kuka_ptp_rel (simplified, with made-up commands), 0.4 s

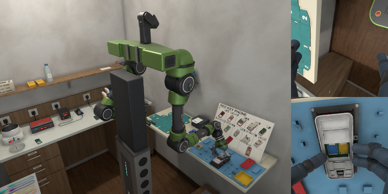R joints -3 -7 97 -42 -90 -90, 416 -283 935, 0 -3 -100, -4 100 -3, 38, tips 0 -28 129, 12 27 130, -12 27 131. L joints 8 -56 137 0 -94 0, 160 232 1010, 45 6 -89, -88 -13 -45, 126, tips 0 75 145, 12 -74 147, -12 -74 147. Torso joints 831. Base. Camera -588 -930 1931, 49 77 -41, 83 -56 -6

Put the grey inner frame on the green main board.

R: PTP_REL {A1 0.53, A2 0.26, A3 -0.54, A4 0.70, A5 0.44, A6 -0.33}
R: GRIP(23.1)
L: PTP_REL {A1 -0.07, A2 0.01, A3 0.00, A4 0.01, A5 -0.01, A6 0.06}
